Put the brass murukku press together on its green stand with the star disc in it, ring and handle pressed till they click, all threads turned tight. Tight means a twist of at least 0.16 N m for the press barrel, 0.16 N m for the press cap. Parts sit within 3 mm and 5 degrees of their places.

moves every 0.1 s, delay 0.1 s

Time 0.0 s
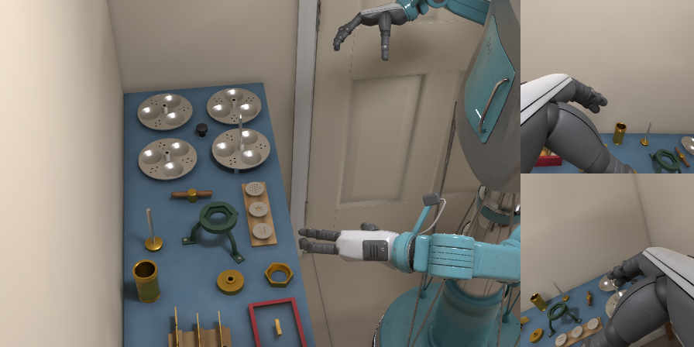C546 R556763602462547420411503545096t515488623i521606624m504606625e664768635 L531754458466558574594516530096t515512623i521394624m504394625e623770458

hold
B503502500
B511506500
B523512500
B534518500
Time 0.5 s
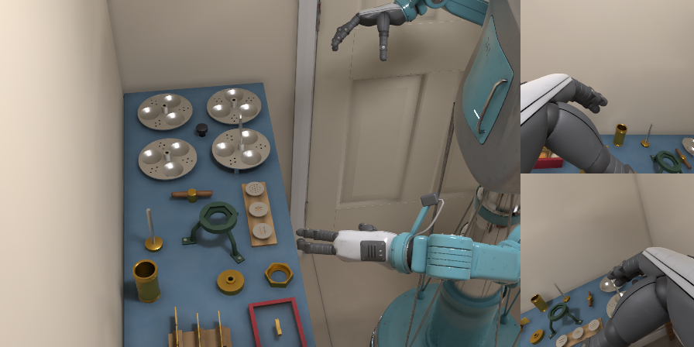C546 R554763601462546420411503545096t515488623i521606624m504606625e663768634 L529753457466558574594516530096t515512623i521394624m504394625e621770457

B543524499
B549527499
B553529500
B555530500
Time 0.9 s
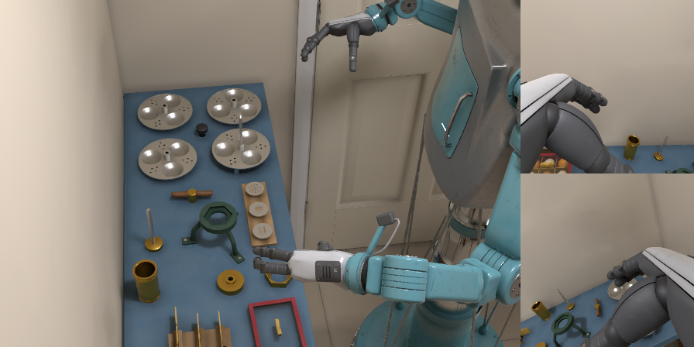C546 R534763590462547420411503545096t515488623i521606624m504606625e645768624 L508754446466558574594516530096t515512623i521394624m504394625e603770448

B555530499
B552529499
B547526500
B539521500
